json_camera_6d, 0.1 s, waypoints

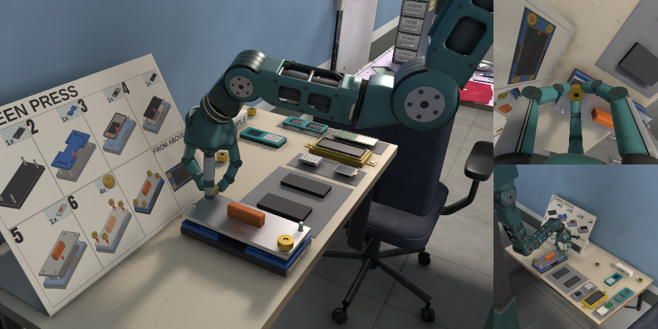R -66 42 911, -3 87 49, 86 27 -43, 21, tips 0 -18 151, 17 10 152, -17 10 152. Base. Camera 1392, 3 -87 -49
{"arm": {"position": [-0.066, 0.042, 0.911], "rotation": [0.510, -0.405, 0.759, 0.859, 0.275, -0.431], "gripper": 0.021, "thumb": [0.000, -0.018, 0.151], "index": [0.017, 0.010, 0.152], "middle": [-0.017, 0.010, 0.152]}, "base": [0.000, 0.000, 0.000]}

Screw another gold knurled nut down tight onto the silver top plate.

{"arm": {"position": [-0.067, 0.043, 0.911], "rotation": [0.515, -0.409, 0.753, 0.857, 0.274, -0.437], "gripper": 0.007, "thumb": [0.000, -0.011, 0.148], "index": [0.005, -0.002, 0.145], "middle": [-0.006, 0.000, 0.145]}, "base": [0.000, 0.000, 0.000]}
